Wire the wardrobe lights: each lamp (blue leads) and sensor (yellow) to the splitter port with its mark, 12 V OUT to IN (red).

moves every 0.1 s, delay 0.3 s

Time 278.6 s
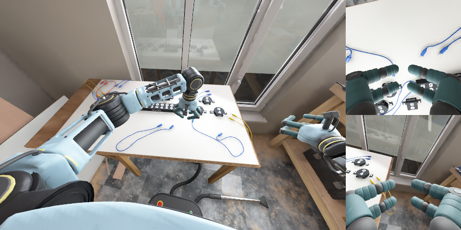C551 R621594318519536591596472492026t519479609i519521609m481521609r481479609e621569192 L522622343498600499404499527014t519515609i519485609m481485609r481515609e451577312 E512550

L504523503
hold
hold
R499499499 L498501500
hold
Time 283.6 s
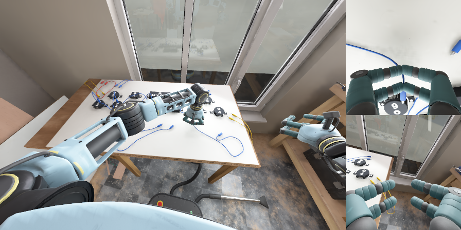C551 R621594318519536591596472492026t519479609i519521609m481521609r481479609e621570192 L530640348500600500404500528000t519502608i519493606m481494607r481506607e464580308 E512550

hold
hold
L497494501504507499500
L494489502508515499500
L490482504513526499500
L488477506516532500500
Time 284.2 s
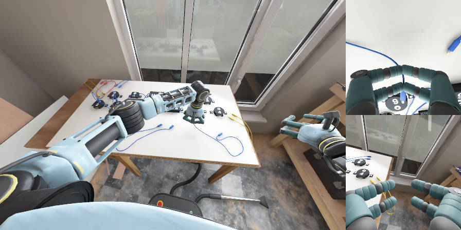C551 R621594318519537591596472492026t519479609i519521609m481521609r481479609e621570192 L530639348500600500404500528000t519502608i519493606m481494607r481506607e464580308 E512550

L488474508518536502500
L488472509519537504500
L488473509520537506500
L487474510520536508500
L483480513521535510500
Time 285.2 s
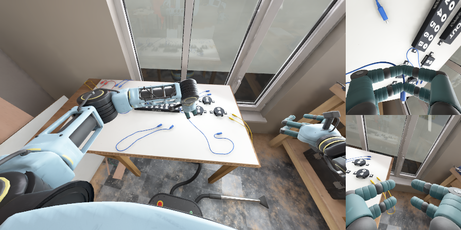C551 R621594318519536591596472492026t519479609i519521609m481521609r481479609e621570192 L521620357510588546468460586000t519502608i519493606m481494607r481506607e441572313 E512550

L473492518524528521500
L474492517524526522500
L475491516525524523500
L475491516525523525500
L476491515525521526500
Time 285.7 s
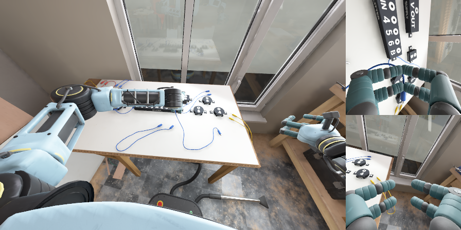C551 R621594318519536591596472492026t519479609i519521609m481521609r481479609e621570192 L508617367516569570528429564000t519502608i519493606m481494607r481506607e425566311 E512550

L476492514525519527500
L477492513526517528500
L477492513526515530500
L477492512526513531500
L478493511527512531500
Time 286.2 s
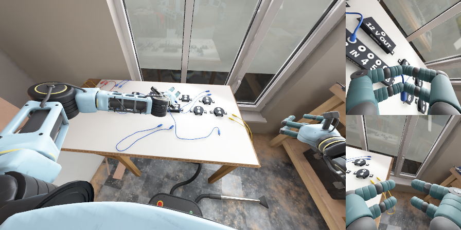C551 R621594318519536591596472492026t519479609i519521609m481521609r481479609e622570192 L499613374519548585568431524000t519502608i519493606m481494607r481506607e418563309 E512550

L478493510527509531500e495496498
L479498510526507530500e499497500
L484515514521504525500
L491533518515502518500
L497540516509501510500e521528506
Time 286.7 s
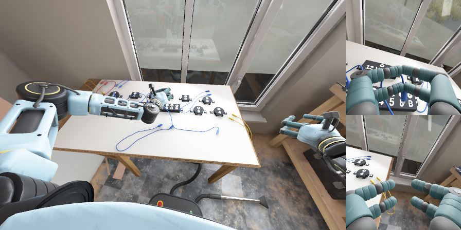C551 R621594318519536591596472492026t519479609i519521609m481521609r481479609e622570192 L488609380522518596595475483000t519502608i519493606m481495607r481507607e413560307 E512550

L499535512e516530502
L500521506501500501500e507520499
hold
hold
L499500499
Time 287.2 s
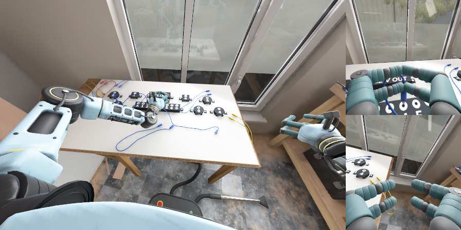C551 R621594318519537591596472492026t519479609i519521609m481521609r481479609e622569192 L485620387522505597597500478000t519502608i519493606m481495607r481507607e419568309 E512550

hold
hold
hold
L500503501
L500507502
L501508503m500516484
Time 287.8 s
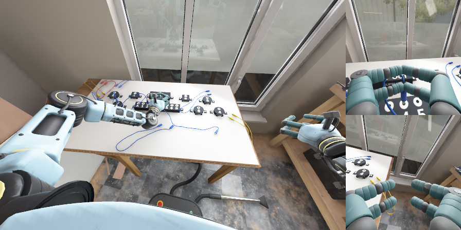C551 R621594318519537591596472492026t519479609i519521609m481521609r481479609e622569192 L485623388522505597598500478000t519502608i519493606m481495607r481507607e420571309 E512550

L500506502
L500505502
L500505501
L500505501
L499504501
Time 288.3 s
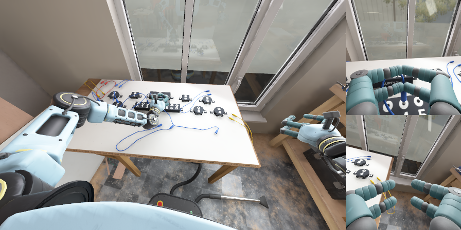C551 R621594318519537591596472492026t519479609i519521609m481521609r481479609e622569192 L485626389522505597598500478000t519502608i519493606m481494607r481507607e422573309 E512550

L499503498
L498502496
L498502494
L498502494
L498502493
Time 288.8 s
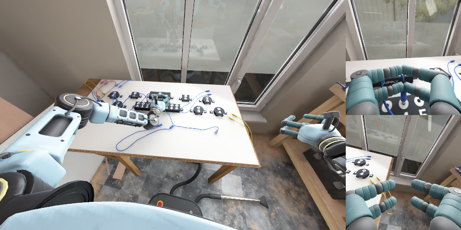C551 R621594318519536591596472492026t519479609i519521609m481521609r481479609e622570193 L486627390522505597598500478000t519502608i519493606m481494608r481507608e423574309 E512550

L497502493
hold
hold
hold
hold
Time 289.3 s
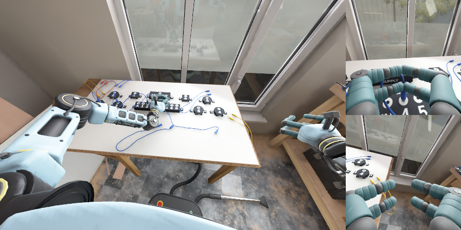C551 R621594318519536591596472492026t519479609i519521609m481521609r481479609e621569192 L485627388522504597598500478000t519502608i519493606m481494608r481507608e422573309 E512550

L499502497
Lr500483483
hold
hold
hold
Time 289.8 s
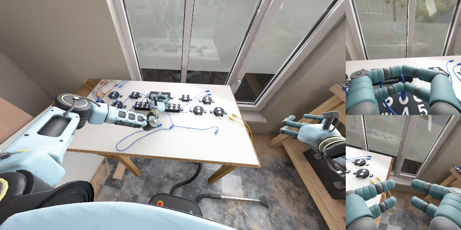C551 R621594318519536591596472492026t519479609i519521609m481521609r481479609e621570193 L485627388522504597598500478000t519502608i519493606m481494608r481507608e422573309 E512550

L498502497
L498503496
L498504496
L498506496
L498508497
L499511497
L499513497
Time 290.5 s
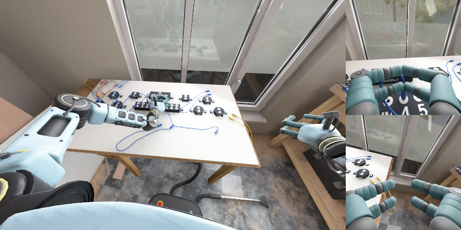C551 R621594318519536591596472492026t519479609i519521609m481521609r481479609e621570193 L485627387522504597598500478000t519502608i519493606m481494608r481507608e422574309 E512550

L499514497
L498511498
L498511498
Lm500517483
hold
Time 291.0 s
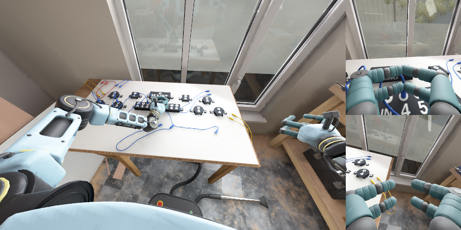C551 R621594319519536591596472492026t519479609i519521609m481521609r481479609e622570193 L485629388522504598598500478000t519502608i519493606m481494608r481507608e423575309 E512550

hold
L499505499
L499500499r500483483
L499498499t500494493i500511492m500512488r500488488
Lt500505498i500501499m500501496r500499496
Lt500512501i500493503m500492500r500507500
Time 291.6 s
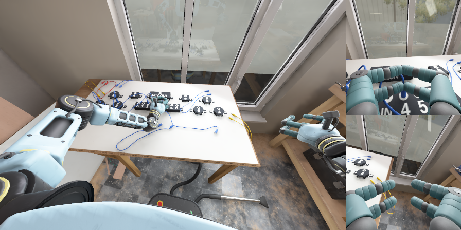C551 R621594319519536591596472492026t519479609i519521609m481521609r481479609e622570194 L485629388522504597598500478000t519502608i519493606m481494608r481507608e422575310 E512550

Lt500512501m500490501r500509501
Li500493503m500490502
Li500496502m500495502
Lm500499501r500501501
L499500499t500503500i500496500m500497500r500503500
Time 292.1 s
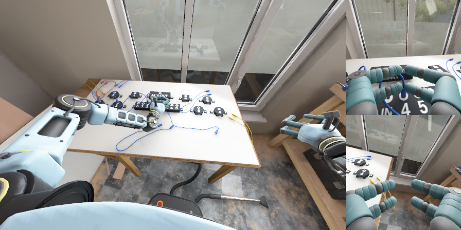C551 R621594318519537591596472492026t519479609i519521609m481521609r481479609e622569192 L485628387522505597598500478007t519512608i519489607m481489608r481511608e422574308 E512550

L498499495i500497500
L497498490t500505500i500494500m500495500r500505500
L495497483
L493495477
L493493474
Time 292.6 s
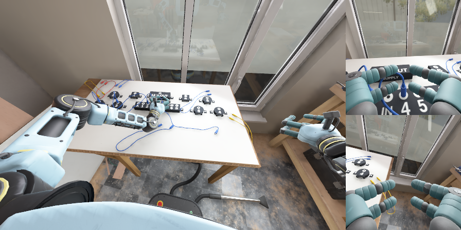C551 R621594318519537591596472492026t519479609i519521609m481521609r481479609e622569192 L485628386522505597598500478019t519518609i519483609m481482609r481517609e421574308 E512550

L493491475
L495494483
hold
hold
L500499499
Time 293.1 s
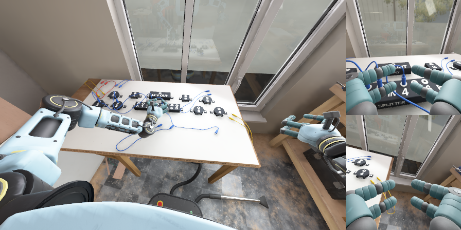C551 R621594318519536591596472492026t519479609i519521609m481521609r481479609e622570192 L482625376522505597598500478026t519521609i519479609m481479609r481521609e415572306 E512550

L500499499
L499497499
L499488499e498491501
L499476499
L499461499
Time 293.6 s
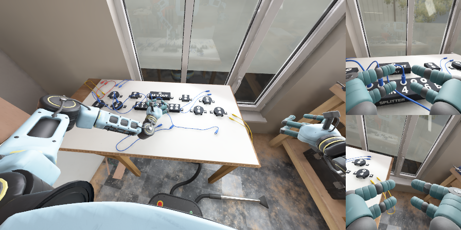C551 R621594318519537591596472492026t519479609i519521609m481521609r481479609e622569192 L482625375522505597598500478026t519521609i519479609m481479609r481521609e414572306 E512550

L499450500
L500442500
L500441499
L500440499
L499442499e486473490
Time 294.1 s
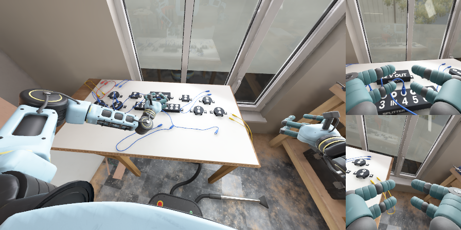C551 R621594318519536591596472492026t519479609i519521609m481521609r481479609e622570192 L482611375522505597598500478026t519521609i519479609m481479609r481521609e410566305 E512550

L500451500
L499464499
L499480499
hold
hold
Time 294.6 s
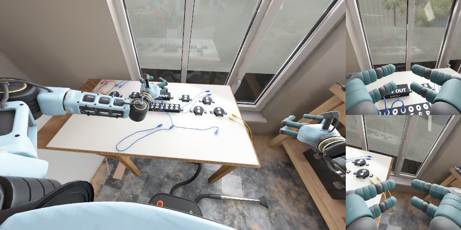C551 R621594319519536591596472492026t519479609i519521609m481521609r481479609e622570193 L482585375522506597597500478026t519521609i519479609m481479609r481521609e403553300 E512550

L500499500
hold
hold
L500500498499500498500
L502501497498500494500
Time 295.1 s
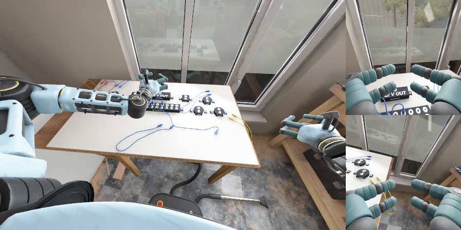C551 R621594319519537591596472492026t519479609i519521609m481521609r481479609e622570192 L482583375522505597598500478026t519521609i519479609m481479609r481521609e402552300 E512550

L506502496495500487500
L510504494492500480500
L514505492488500472500e503514503
L516506490485499465500e503519502
L518506488482498457500e504522502
L519506487479496451500e505524502
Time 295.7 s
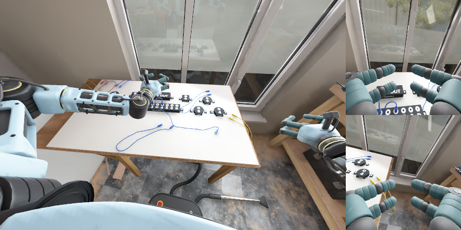C551 R621594318519537591596472492026t519479609i519521609m481521609r481479609e622570192 L485584374523507597597486478026t519521609i519479609m481479609r481521609e403554300 E512550

L519507486476494444500e504529500
L517507486472491439500e504533498
L515506486469488434500e502535495
L510505487467485430500e502536492
L505505488464481426500e501538488
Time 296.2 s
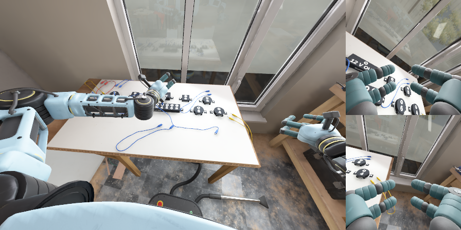C551 R621594318519536591596472492026t519479609i519521609m481521609r481479609e622570192 L494587369528520594558418500026t519521609i519479609m481479609r481521609e405566301 E512550

L498505490462477424500e499540483
L491505492460473423500e498539479
L482506495460469422500e496538474
L473507497459465423500e495537470
L465509498459462424500e494535466
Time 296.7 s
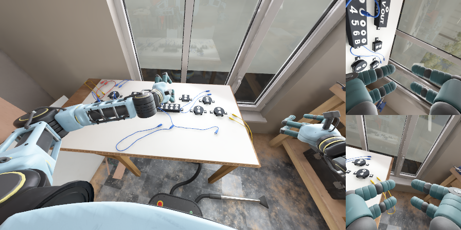C551 R621594318519537591596472492026t519479609i519521609m481521609r481479609e622569192 L497590363534535587449429549026t519521609i519479609m481479609r481521609e405583295 E512550

L458511499460459426500e493531463
L451513499461457429500e492527460
L445514498464455432500e491523457
L441515496466454436500e491519456
L438516494469454441500e491514456
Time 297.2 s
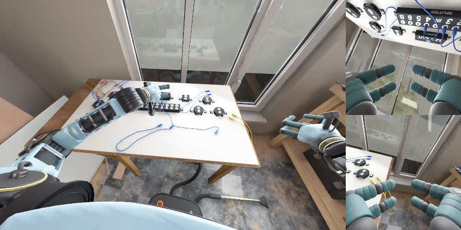C551 R621594319519537591596472492026t519479609i519521609m481521609r481479609e622569193 L484595362536547580414551509026t519521609i519479609m481479609r481521609e402598280 E512550

L437515491472455446500e491509457
L438514489475456451500e491505459
L441511487478459456500e491501462
L445509486482462461500e492498465
L451507485485465466500e492496468
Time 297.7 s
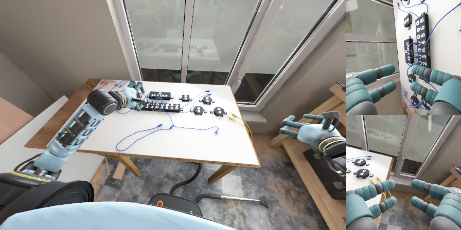C551 R621594319519536591596472492026t519479609i519521609m481521609r481479609e622569193 L460601360531554578497583444026t519521609i519479609m481479609r481521609e398603264 E512550

L457505485488469472500e493495472
L463503486490474477500e494494477
L470502489492479482500e495494482
L478501492495484487500e496495487
L486500494497489492500e498496492
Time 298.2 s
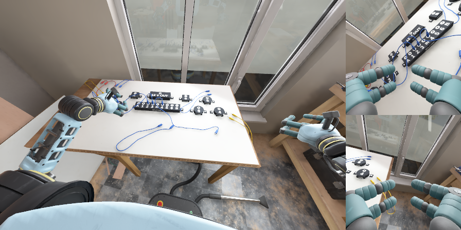C551 R622594319519536591596472492026t519479609i519521609m481521609r481479609e622569193 L436605354522560577572544446026t519521609i519479609m481479609r481521609e395602247 E512550

L492499496499494496500e499498496
L497499498
L499499500500499500500
hold
hold
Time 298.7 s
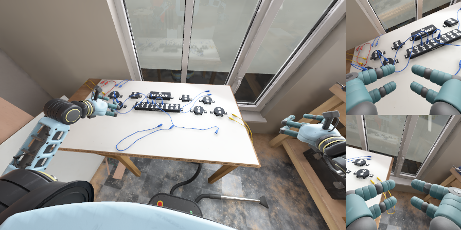C551 R622594319519536591596472492026t519479609i519521609m481521609r481479609e622569193 L427606350516562577589523462026t519521609i519479609m481479609r481521609e394600241 E512550

L500500499
hold
hold
L501500498
hold
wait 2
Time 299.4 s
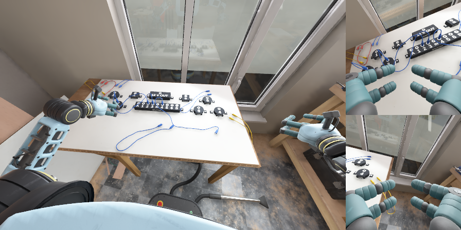C551 R622594319519537591596472492026t519479609i519521609m481521609r481479609e622569193 L427606350516562577590523463026t519521609i519479609m481479609r481521609e393600242 E512550

hold
R498499500500499502500
R494500501501499505500
R489500503501498509500
R482499506501496515500
R475498508502495521500
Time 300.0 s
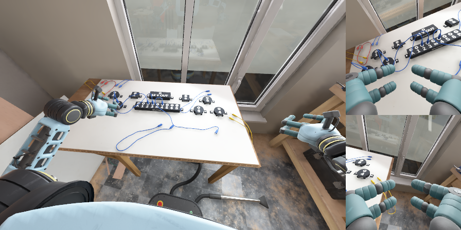C551 R621594319518537591596474492026t519479609i519521609m481521609r481479609e622569193 L427606350516562577590523463026t519521609i519479609m481479609r481521609e393600241 E512550

R469496510502494527500
R463494511502494533500
R458490511501493539500e508487515
R453485512501493545500e509484518
R450480513500494551500
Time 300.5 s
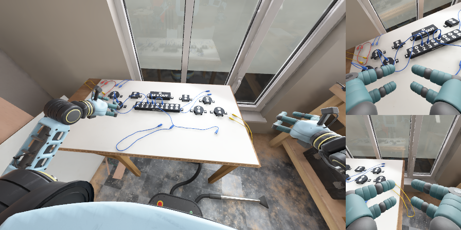C551 R609593323498537593600508499026t519479609i519521609m481521609r481479609e624567197 L427606350516562577590523463026t519521609i519479609m481479609r481521609e393600241 E512550

R450474515498495556500
R452468516496496561500
R455463518495498566500
R461460520493500571500
R469460523490502575500
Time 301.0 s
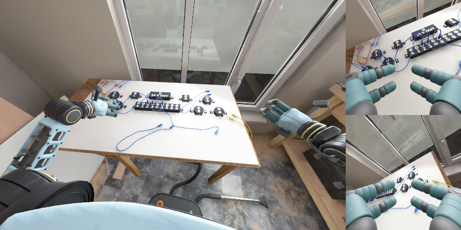C551 R587584329465524591564577504026t519479609i519521609m481521609r481479609e628561206 L427606350516562577590524463026t519521609i519479609m481479609r481521609e394600241 E512550

R479463526487504578500
R489467529484507579500e502497539 Le500500501
R497474532481509579500e500500538
R502483532478510579500e497504537
R504493531477511579500e496506537 Le500502501
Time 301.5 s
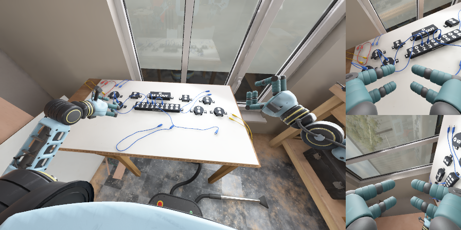C551 R575568339458495591467594490026t519479609i519521609m481521609r481479609e630557219 L427606350515562577590524463026t519521609i519479609m481479609r481521609e394600241 E512550

R503506529474512579500e494511535
R502519526471515581500e492513536
R505531526469520587500e490514537
R512540526469529593500
R520544525472538594500
